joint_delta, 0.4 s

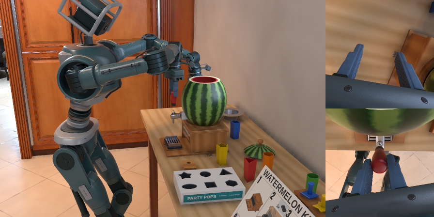R joints 104 7 -92 91 -75 89 -125, 402 50 278, -1 1 -100, 48 -88 -1, 24. L joints 104 55 -112 94 -90 70 -121, 528 308 189, 19 0 -98, 33 -94 7, 54. Torso joints 434. Base. Camera 477 -1533 750, -8 94 -33, 100 8 -1

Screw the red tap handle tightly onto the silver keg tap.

R487505483524472479515495
